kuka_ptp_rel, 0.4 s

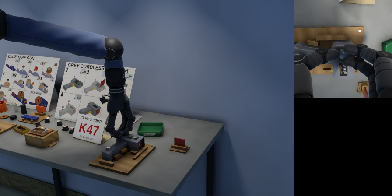R joints 104 -2 104 106 71 9 -151, 596 -673 891, 0 -2 -100, 73 -68 1, 5, tips 0 -19 159, 15 9 160, -15 8 160. Torso joints 635. Camera -708 -585 1520, 93 -14 -34, -17 -98 -5

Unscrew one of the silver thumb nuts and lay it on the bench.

PTP_REL {A1 1.88, A2 0.40, A3 1.37, A4 0.22, A5 -1.79, A6 1.35, A7 -0.67}
GRIP(0.0)
SET_torso({t1 -1.0})
